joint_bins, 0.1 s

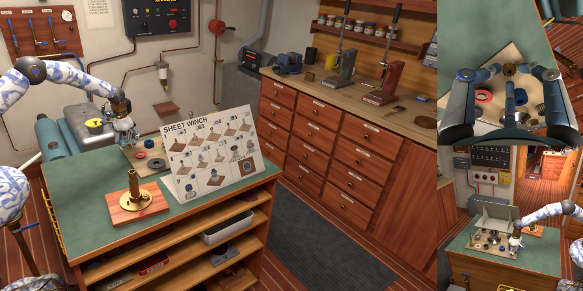R joints -8 53 -13 73 15 48 -17, 684 12 42, 11 2 -99, 98 15 11, 35, tips 0 -25 146, 22 12 147, -22 12 146. Torso joints 572. Base. Camera 33 -1088 793, 65 54 -53, 66 -75 3

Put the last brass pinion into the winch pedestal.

125 130 124 129 133 127 125 62 128 128 128 128 128 128 128 128 128 128 128 128 128
